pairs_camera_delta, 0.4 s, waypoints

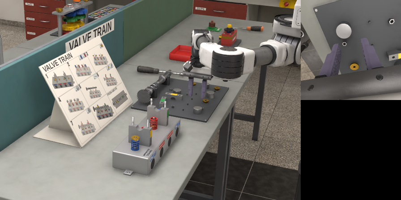R 180 -23 1934, -3 92 40, -93 -17 32, 38. Base. Camera 1671, 3 -92 -39

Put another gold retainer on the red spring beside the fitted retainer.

position x=+47 y=-3 z=+94 rotation rx=+0.3 ry=+0.2 rz=-0.4 | base forward=+0 left=+0 turn_left=+0.0
